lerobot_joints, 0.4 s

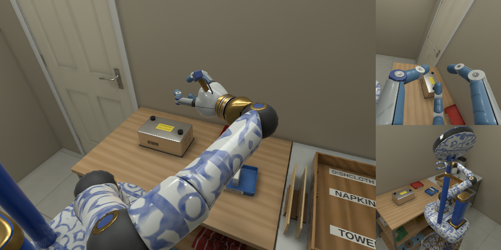R joints -54 -59 -76 106 26 78 8, 342 -144 519, 47 88 -12, 88 -47 -5, 42, tips 0 -29 147, 25 14 147, -25 14 146. Torso joints 590. Base. Camera -167 -409 828, 71 37 -60, 43 -90 -5
{"j1.pos": -54.0, "j2.pos": -58.7, "j3.pos": -76.1, "j4.pos": 105.9, "j5.pos": 25.8, "j6.pos": 77.7, "j7.pos": 7.6, "grip.pos": 29, "thumb_x.pos": 0.0, "thumb_y.pos": -28.9, "thumb_z.pos": 146.6, "index_x.pos": 25.0, "index_y.pos": 14.4, "index_z.pos": 146.7, "middle_x.pos": -24.8, "middle_y.pos": 14.2, "middle_z.pos": 146.4, "t1.pos": 590.1, "forward.pos": 0.0, "left.pos": 0.0, "turn_left.pos": 0.0}

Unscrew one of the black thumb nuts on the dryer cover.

{"j1.pos": -43.7, "j2.pos": -47.2, "j3.pos": -61.9, "j4.pos": 108.4, "j5.pos": 20.5, "j6.pos": 67.1, "j7.pos": 30.9, "grip.pos": 30, "thumb_x.pos": 0.0, "thumb_y.pos": -29.0, "thumb_z.pos": 146.7, "index_x.pos": 25.4, "index_y.pos": 14.1, "index_z.pos": 146.6, "middle_x.pos": -25.3, "middle_y.pos": 14.1, "middle_z.pos": 146.7, "t1.pos": 589.0, "forward.pos": 0.0, "left.pos": 0.1, "turn_left.pos": 0.0}
